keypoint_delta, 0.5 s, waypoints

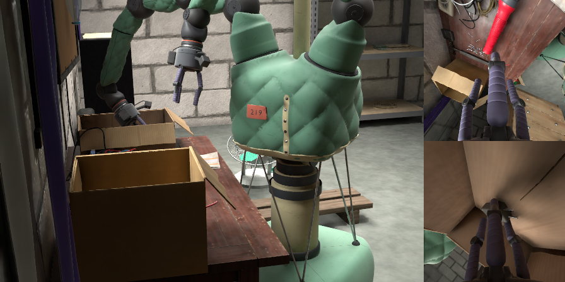R -251 607 2000, 60 74 -30, -66 67 33, 41. L -93 373 1633, -19 94 -29, 52 34 79, 62. Camera 639, -1 29 96, 100 2 0

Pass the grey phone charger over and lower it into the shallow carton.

R500501500512487493487512506 L500500500500500500499500500
